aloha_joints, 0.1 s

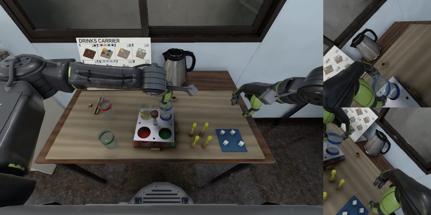R joints 114 86 -108 134 73 -62 38, 390 -293 214, 0 0 -100, 97 25 0, 40, tips 15 19 124, 24 74 125, 6 75 125, -10 40 66, -21 39 60. L joints 92 21 -94 112 54 -79 82, 453 -22 173, -1 0 -100, -97 26 1, 51, tips 15 -14 124, 24 -80 125, 6 -81 125, -10 -43 56, -22 -42 51. Torso joints 384. Base. Head 0 52. Camera 98 -2 586, 62 0 -78, 0 -100 0
[1.598, 0.362, -1.639, 1.962, 0.937, -1.384, 1.423, 0.53, 0.015, -0.014, 0.124, 0.024, -0.080, 0.125, 0.006, -0.081, 0.125, -0.010, -0.043, 0.056, -0.022, -0.042, 0.051, 1.984, 1.506, -1.880, 2.338, 1.279, -1.091, 0.661, 0.42, 0.015, 0.019, 0.124, 0.024, 0.074, 0.125, 0.006, 0.075, 0.125, -0.010, 0.040, 0.066, -0.021, 0.039, 0.060, 0.384, 0.000, 0.000, 0.000, -0.001, 0.900]

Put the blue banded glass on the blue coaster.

[1.575, 0.358, -1.652, 1.948, 0.919, -1.370, 1.422, 0.38, 0.016, -0.029, 0.122, 0.024, -0.073, 0.125, 0.006, -0.073, 0.123, -0.010, -0.042, 0.056, -0.021, -0.041, 0.051, 1.985, 1.506, -1.880, 2.338, 1.279, -1.091, 0.661, 0.42, 0.015, 0.019, 0.124, 0.024, 0.074, 0.125, 0.006, 0.075, 0.125, -0.010, 0.040, 0.065, -0.021, 0.039, 0.059, 0.384, 0.000, 0.000, 0.000, -0.002, 0.900]
